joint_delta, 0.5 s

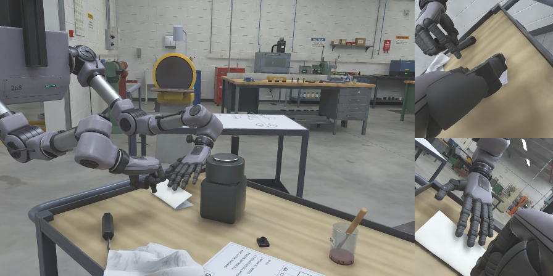R joints 40 -14 71 42 -81 -62, 643 19 894, 17 36 -92, 28 88 39, 0, tips 21 44 80, 20 45 124, 5 43 75, -11 40 66, -27 38 60. L joints 45 6 62 47 -96 -81, 633 198 846, 12 -9 -99, -9 99 -10, 50, tips 81 -83 68, 30 -143 97, 5 -153 102, -20 -145 97, -44 -122 85. Torso joints 409. Base. Camera 1282 -643 1267, -56 80 -23, 81 58 3

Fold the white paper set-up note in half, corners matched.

R488512500537499486500t500501500i500502500r500500500l500500500 L488498500497522474501t499500500i500500500m500500500r500499499l500500500 B500500500
